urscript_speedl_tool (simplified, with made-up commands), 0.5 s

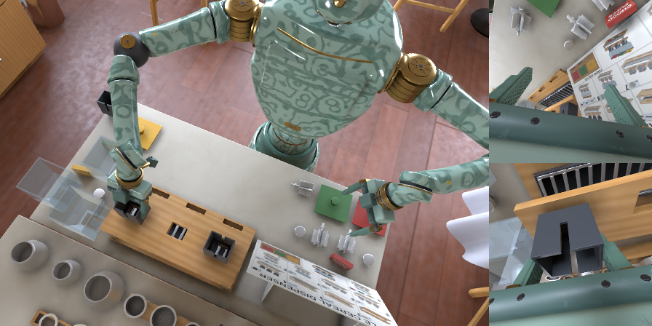R -263 973 301, -13 93 -35, 93 -1 -38, 73. L 363 898 280, -42 91 -3, 7 0 -100, 110. Base. Camera 1153, 6 90 43, 100 -7 0

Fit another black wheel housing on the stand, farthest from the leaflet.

right: speedl(in_tool([0.009, 0.000, 0.021, 0.00, 0.00, 0.00]), a=5)
right: rq_move(108)
left: speedl(in_tool([0.000, 0.000, 0.000, 0.00, 0.00, 0.00]), a=5)
left: rq_move(0)
set_base([0.000, 0.000, 0.000])
